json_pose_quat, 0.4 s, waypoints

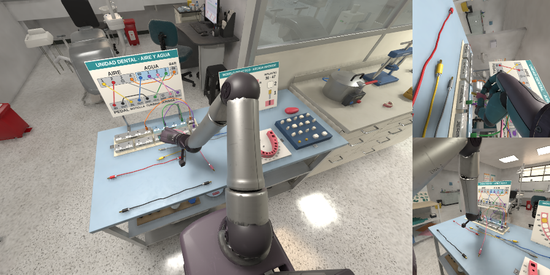R 622 131 919, 73 -6 -68, 34 90 29, 0, tips 18 36 105, 18 57 108, 6 45 63, -10 43 56, -22 42 51. Base. Camera 15 128 1605, 60 -21 -77, -33 -94 0
{"arm": {"position": [0.622, 0.131, 0.919], "rotation": [0.396, 0.219, 0.890, 0.064], "gripper": 0.000, "thumb": [0.018, 0.036, 0.105], "index": [0.018, 0.057, 0.108], "middle": [0.006, 0.045, 0.063], "ring": [-0.010, 0.043, 0.056], "little": [-0.022, 0.042, 0.051]}, "base": [0.000, 0.000, 0.000]}

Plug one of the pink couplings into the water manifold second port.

{"arm": {"position": [0.727, 0.076, 0.913], "rotation": [0.543, 0.017, 0.839, 0.023], "thumb": [0.020, 0.053, 0.096], "index": [0.022, 0.041, 0.097], "middle": [0.007, 0.044, 0.062], "ring": [-0.011, 0.043, 0.055]}}
